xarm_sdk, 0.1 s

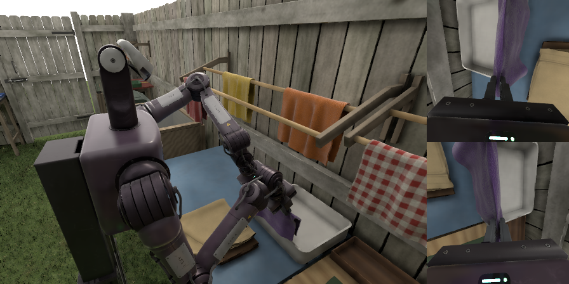R 542 -138 222, 50 5 -86, 86 9 50, 8. L 526 12 222, 49 6 -87, -86 -9 -50, 8. Base. Camera 63 -617 811, 34 83 -44, 92 -38 -1
right.set_servo_cartesian([542.3, -138.5, 221.9, 149.8, 0.0, 95.8])
right.set_gripper_position(58)
left.set_servo_cartesian([526.3, 12.5, 221.7, -150.2, 0.3, -83.8])
left.set_gripper_position(63)
base.move(0.0, 0.0, 0.0)

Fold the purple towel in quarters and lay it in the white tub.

right.set_servo_cartesian([542.0, -138.2, 222.1, 149.8, 0.0, 95.6])
right.set_gripper_position(37)
left.set_servo_cartesian([526.1, 12.9, 221.8, -149.7, 0.3, -83.8])
left.set_gripper_position(41)
base.move(-0.2, 0.2, 0.0)
